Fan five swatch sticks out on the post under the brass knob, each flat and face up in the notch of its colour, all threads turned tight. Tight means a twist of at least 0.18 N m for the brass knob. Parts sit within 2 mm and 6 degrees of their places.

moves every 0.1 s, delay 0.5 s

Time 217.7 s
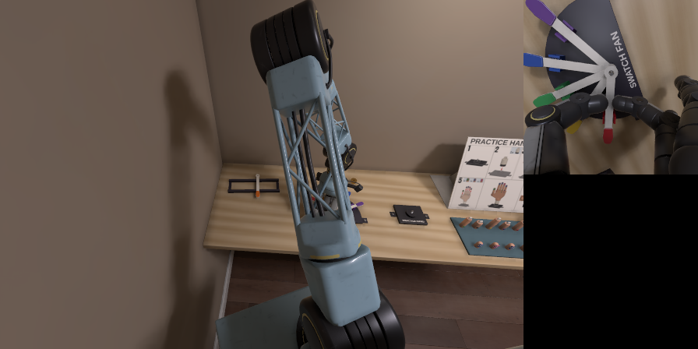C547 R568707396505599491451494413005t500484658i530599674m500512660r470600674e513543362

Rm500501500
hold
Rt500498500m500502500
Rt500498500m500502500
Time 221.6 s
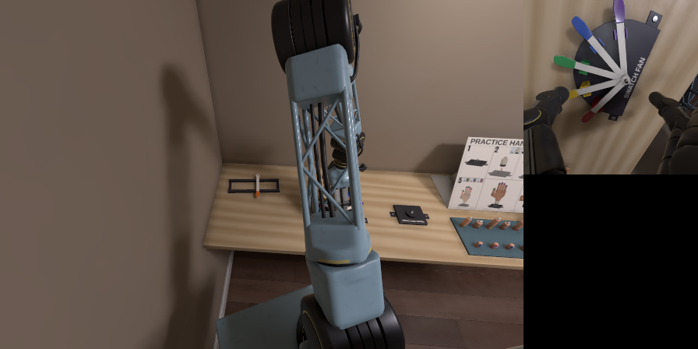C547 R572696399504600492530491405121t500425677i530624657m500569678r470621660e521534355

R510500505500448504500t500509500m500489500
R510500505499449504500t500509500m500489500
R510500506499449504500t500510500m500488500
R510500506500449504500t500510500m500488500e537499493
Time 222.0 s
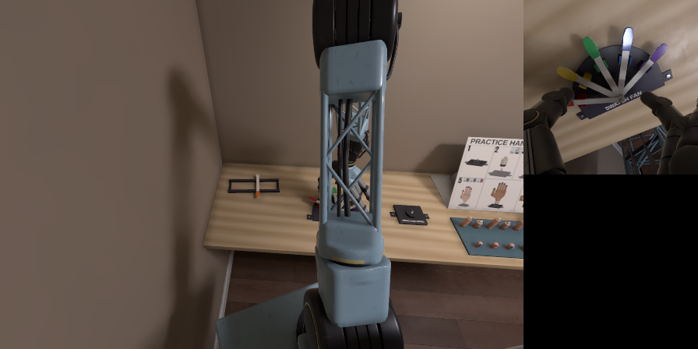C547 R577696402504600494592494461097t500434676i530624657m500553678r470621660e539531353

R511499507500449503500t500509500m500489500e537500492
R512499509500448503500t500510500m500495500e534502493
R512500511500448503500t500511500m500496500e533505494
R513500514500450503500t500512500
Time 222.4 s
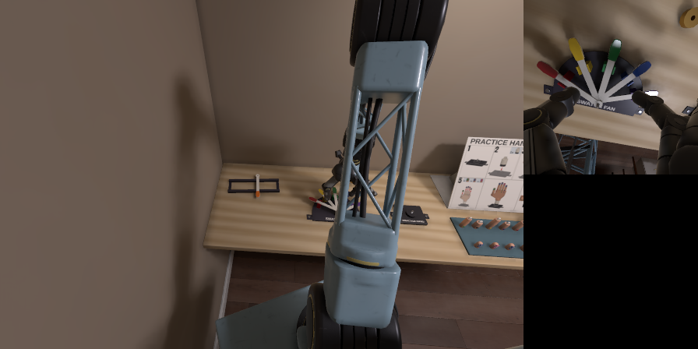C547 R581696404503600495596498528076t500442676i530624657m500542678r470621660e549530352

R514500516500451503500t500512500
R515500520500451502500t500508500
R516500523501451502500t500505498i500498502m500490497r500502498
R516500525501452502500t500502500i500501500m500499500r500504496
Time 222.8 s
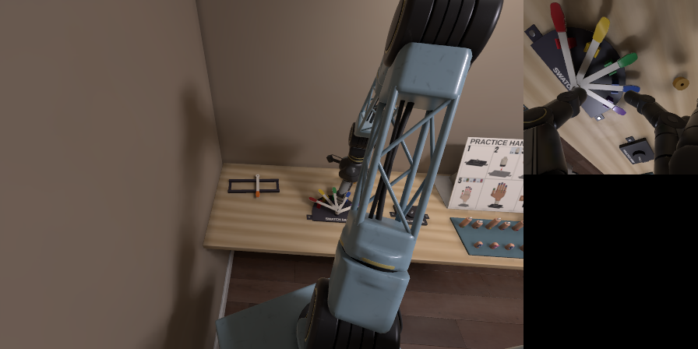C547 R586696408502600497548502588055t500453676i530624657m500531678r470621660e564530349

R518500528501452502500t500504500m500501500r500504496
R518500530501453501500t500505499i500499501m500496499r500504497
R518500530501454501500t500511497i500495505m500486495r500499500
R517503528501457501500t500501500i500500499m500503501r500504496
